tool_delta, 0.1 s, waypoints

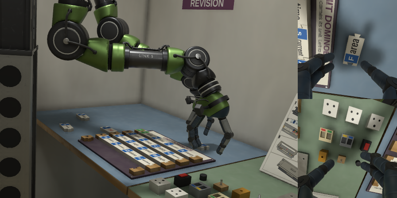R 190 315 964, -1 100 0, -83 -1 56, 52, tips 0 -35 146, 12 34 147, -12 34 147. L 228 393 1354, -2 100 0, 78 2 63, 51, tips 0 35 145, 12 -33 146, -12 -34 146. Base. Camera 449, 1 20 98, 100 -7 0

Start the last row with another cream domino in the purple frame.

R500500500500500499501t500500500i500500500m500501500 L502512507498499511499t500499500i500500500m500500500 B500500500
